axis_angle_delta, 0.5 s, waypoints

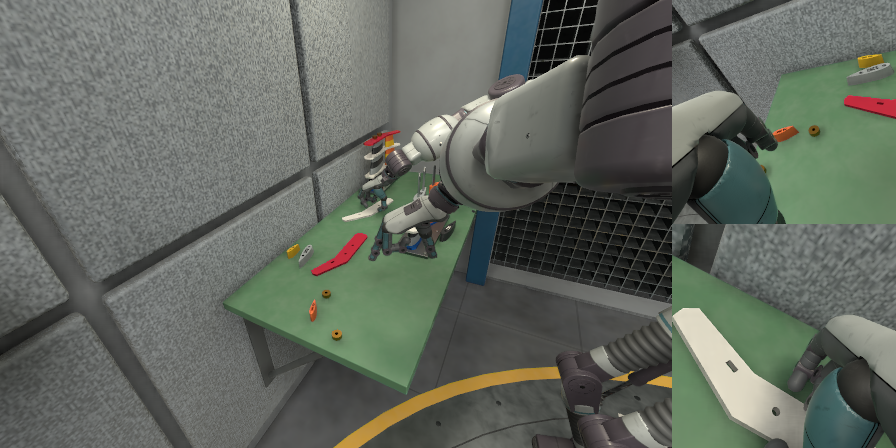R 817 -524 811, -1 0 -100, 90 -43 0, 34, tips 23 21 139, 23 96 140, 9 54 93. L 633 60 990, 4 -12 -99, -96 -26 0, 86, tips 21 14 152, 22 -130 153, 8 -54 93. Base. Camera 581 672 1422, 29 -82 -49, -95 -29 -8

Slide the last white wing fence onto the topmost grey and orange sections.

right position: 0.0 -0.1 -0.7; thumb: 0.0 0.0 0.0; index: 0.0 0.0 0.0; middle: 0.0 -0.1 0.0
left position: 0.0 0.0 0.0; rotation: -0.65 0.30 -0.70 0.2; gripper: 8.6; thumb: 0.0 -0.1 0.0; index: 0.0 0.1 0.0; middle: 0.0 0.0 0.0
base: 0.0 0.0 0.0
